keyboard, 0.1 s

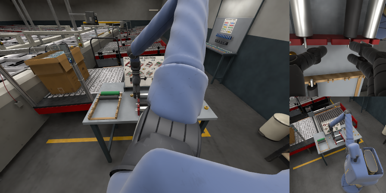R -66 538 737, 2 98 -20, 4 -20 -98, 46, tips 0 -35 176, 15 34 178, -15 34 178. Base. Head -74 37. Camera 653, 0 60 80, 100 0 0

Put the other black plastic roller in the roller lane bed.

> a26 w6 i2
